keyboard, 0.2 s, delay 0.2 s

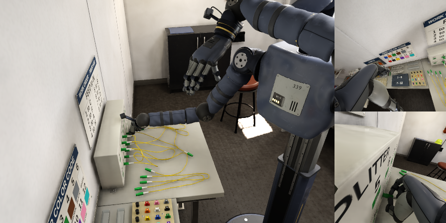R -251 847 1130, -44 90 3, -2 -4 100, 0, tips 16 37 106, 19 56 109, 6 45 62, -10 43 56, -22 42 51. L 90 316 658, 0 100 0, 84 0 54, 96, tips 15 12 123, 21 -106 124, 4 -106 125, -13 -107 122, -28 -104 102. Base. Camera 1787, -2 53 85, 100 5 0

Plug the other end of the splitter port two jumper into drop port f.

R> a3 s1 thumb 0 -2 2 index -1 2 2
